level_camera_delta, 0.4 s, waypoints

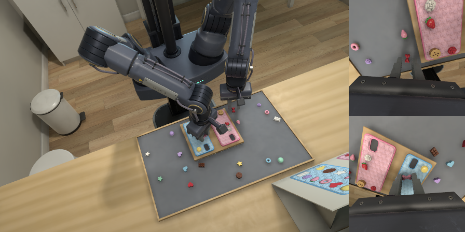R -17 771 421, 0 100 1, -66 1 -75, 23. L 113 805 564, 0 100 0, -100 0 5, 22. Base. Camera 846, -14 82 55, 99 16 0

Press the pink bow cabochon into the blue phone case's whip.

R500510499500500500497 L500510500500499500500 B500500500
